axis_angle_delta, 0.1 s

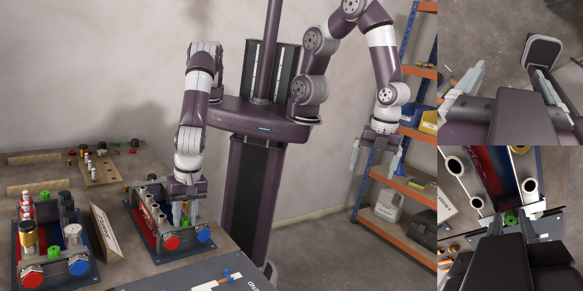R 554 -23 93, 0 0 -100, -67 74 0, 33. L 242 417 226, 0 0 -100, 0 -100 0, 94. Base. Camera 1235 276 600, -88 -30 -36, -35 93 10

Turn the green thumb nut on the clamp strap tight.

right position: 0.0 0.0 0.0; rotation: 0.00 -0.02 1.00 27.0
left position: 0.0 0.0 0.0
base: 0.0 0.0 0.0
